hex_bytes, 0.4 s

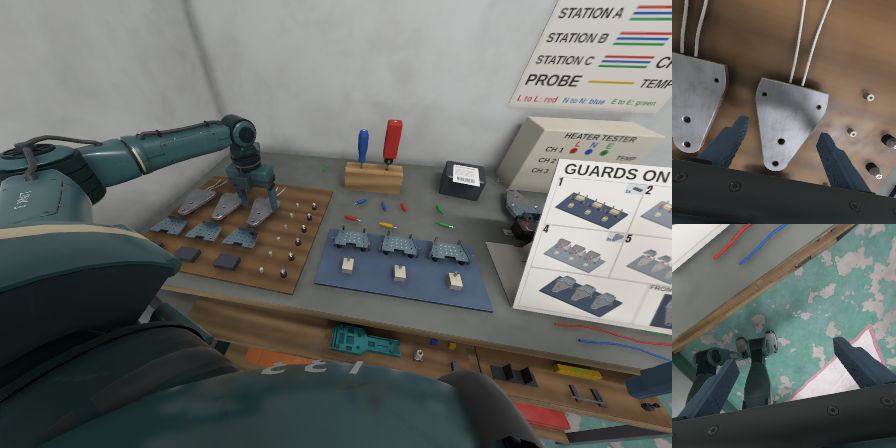R 434 342 36, 0 100 0, 87 0 -49, 110. L -222 401 518, 0 100 1, 98 0 -21, 80. Base. Head 29 43. Camera 452, 0 68 73, 100 0 0

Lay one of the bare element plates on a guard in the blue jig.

80080080080080080000080E808885800800800465800800800800800
